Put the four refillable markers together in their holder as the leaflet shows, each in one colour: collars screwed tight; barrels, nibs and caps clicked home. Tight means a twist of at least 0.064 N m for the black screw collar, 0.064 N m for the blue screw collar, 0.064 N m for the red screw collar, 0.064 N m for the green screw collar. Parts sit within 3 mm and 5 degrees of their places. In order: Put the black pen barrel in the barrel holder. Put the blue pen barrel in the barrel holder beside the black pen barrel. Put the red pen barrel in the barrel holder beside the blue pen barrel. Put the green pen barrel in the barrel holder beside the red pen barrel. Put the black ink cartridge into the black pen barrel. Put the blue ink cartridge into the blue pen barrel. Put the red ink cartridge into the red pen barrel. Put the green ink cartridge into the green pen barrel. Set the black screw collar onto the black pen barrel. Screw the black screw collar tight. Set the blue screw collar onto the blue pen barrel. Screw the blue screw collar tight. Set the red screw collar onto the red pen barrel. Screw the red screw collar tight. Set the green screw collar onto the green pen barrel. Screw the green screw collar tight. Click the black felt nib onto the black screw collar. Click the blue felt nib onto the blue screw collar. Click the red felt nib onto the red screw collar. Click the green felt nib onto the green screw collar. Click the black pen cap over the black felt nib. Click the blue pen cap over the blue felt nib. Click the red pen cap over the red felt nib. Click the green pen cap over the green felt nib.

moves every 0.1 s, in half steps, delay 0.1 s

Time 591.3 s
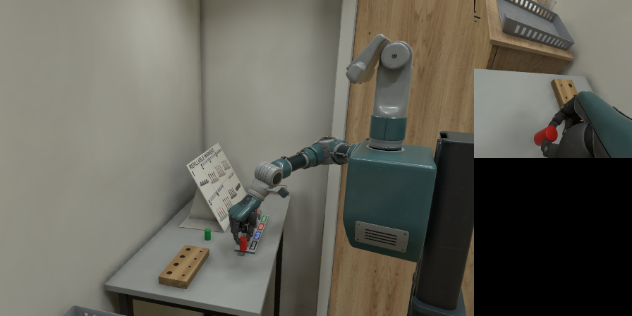C515 R505617489499600500414500449007t515532624i516565625m506544567r490540559l479540554e590565553

R512404554
R514416569m500500497l500501498
R517430581499502498500m500501498r499501498
R517444593
R518460599501500497500
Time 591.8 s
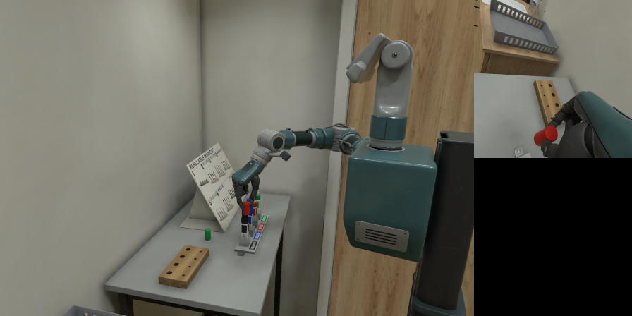C515 R509596508500600500414500450008t515532624i516565625m507544563r490542556l478541552e603557554

R518472603
R521484607
R522494609
R522502609501500497500e527498498
R521512604e518498499
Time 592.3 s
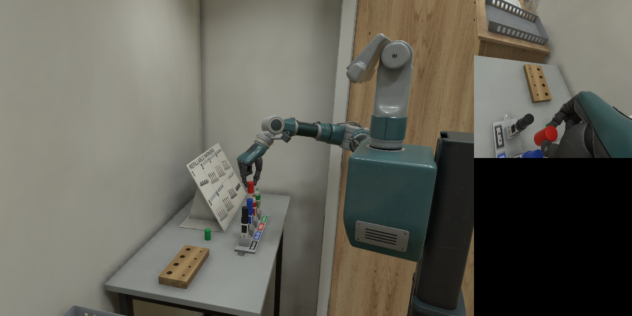C515 R514592537501600500414501449008t515532624i516565625m507545563r490542556l478542551e613556553

R518524599e513502499
R515536575
R510546543
R504540514
R501520502
